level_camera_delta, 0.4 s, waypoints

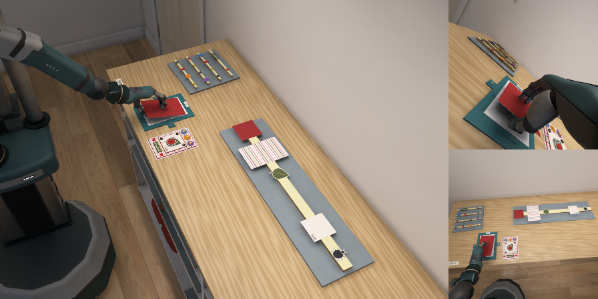R -250 1033 1167, 29 95 13, 87 -32 38, 46, tips 15 16 125, 21 77 125, 4 77 125. Base. Camera 1063, 0 73 68, 100 0 0

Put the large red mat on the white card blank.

R496504500492500517504t500498500i500502500m500502500 B500500500
